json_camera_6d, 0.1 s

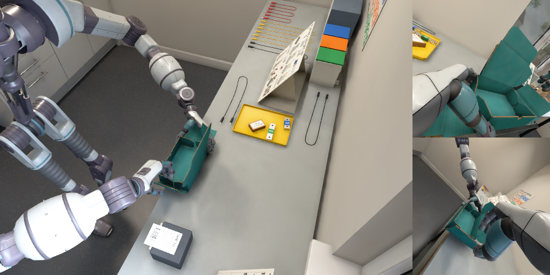R -156 165 1064, 34 48 81, 34 -86 37, 44, tips 21 26 153, 30 91 154, 6 90 155. L -64 40 1324, -32 93 -19, -93 -27 24, 119, tips 21 12 151, 30 -139 146, 6 -138 151. Base. Camera 1878, -1 -61 -79
{"right": {"position": [-0.156, 0.165, 1.064], "rotation": [-0.877, -0.145, 0.458, 0.337, -0.865, 0.372], "gripper": 0.044, "thumb": [0.021, 0.026, 0.153], "index": [0.030, 0.091, 0.154], "middle": [0.006, 0.090, 0.155]}, "left": {"position": [-0.064, 0.040, 1.324], "rotation": [-0.169, -0.257, -0.952, -0.931, -0.274, 0.239], "gripper": 0.119, "thumb": [0.021, 0.012, 0.151], "index": [0.030, -0.139, 0.146], "middle": [0.006, -0.138, 0.151]}, "base": [0.000, 0.000, 0.000]}

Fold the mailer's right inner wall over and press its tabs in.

{"right": {"position": [-0.176, 0.205, 1.075], "rotation": [-0.887, -0.211, 0.411, 0.346, -0.893, 0.289], "gripper": 0.044, "thumb": [0.021, 0.026, 0.153], "index": [0.030, 0.091, 0.154], "middle": [0.006, 0.090, 0.155]}, "left": {"position": [-0.065, 0.041, 1.325], "rotation": [-0.167, -0.257, -0.952, -0.930, -0.278, 0.239], "gripper": 0.116, "thumb": [0.018, -0.004, 0.154], "index": [0.030, -0.135, 0.148], "middle": [0.006, -0.125, 0.153]}, "base": [0.000, 0.000, 0.000]}
